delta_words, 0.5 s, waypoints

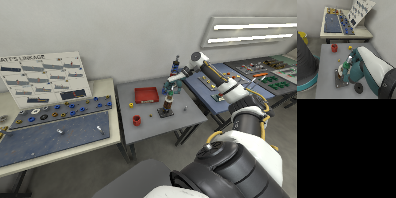R 159 428 444, -9 90 -42, -98 0 21, 15, tips 17 24 107, 18 64 108, 6 43 74, -10 40 66, -21 39 59. Base. Head -32 43. Camera 636, 3 74 68, 100 -4 0

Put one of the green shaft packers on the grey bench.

R right 0 close 15t501507498i501494497m500500497r500500497l501501497 E501500
